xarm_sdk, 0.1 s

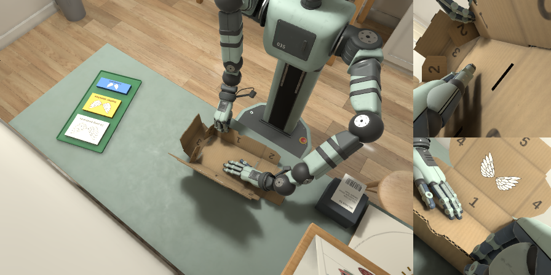R 457 -57 900, 17 25 -95, 98 7 20, 0, tips 13 32 104, 18 42 104, 4 43 105, -10 43 102. L 555 93 818, 3 -25 -97, -5 97 -25, 25, tips 46 -87 62, 23 -121 81, 4 -129 85, -15 -122 82. Base. Camera 952 234 1878, -38 -30 -88, -58 82 -3
right.set_servo_cartesian([457.4, -56.6, 899.9, 168.3, -13.4, 96.8])
right.set_gripper_position(0)
right.move_thumb(12.9, 32.5, 103.9)
right.move_index(17.8, 41.7, 104.5)
right.move_middle(4.0, 43.3, 104.8)
right.move_ring(-10.1, 43.3, 102.5)
left.set_servo_cartesian([554.5, 93.4, 818.2, -165.2, 1.3, -177.0])
left.set_gripper_position(264)
left.move_thumb(46.5, -87.4, 62.5)
left.move_index(22.7, -120.6, 80.6)
left.move_middle(3.7, -129.4, 84.9)
left.move_ring(-14.7, -121.9, 81.6)
base.move(0.0, 0.0, 0.0)

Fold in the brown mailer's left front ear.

right.set_servo_cartesian([457.0, -56.7, 899.0, 168.9, -13.5, 96.5])
right.move_thumb(18.6, 66.2, 82.5)
right.move_index(16.3, 23.3, 93.7)
right.move_middle(4.1, 32.5, 98.6)
right.move_ring(-9.2, 36.1, 99.5)
left.set_servo_cartesian([548.2, 96.2, 800.7, -170.0, -0.1, -177.6])
left.set_gripper_position(105)
left.move_thumb(47.0, -87.4, 62.3)
left.move_index(22.7, -117.0, 85.1)
left.move_middle(9.3, -99.3, 106.1)
left.move_ring(-13.9, -120.0, 83.5)
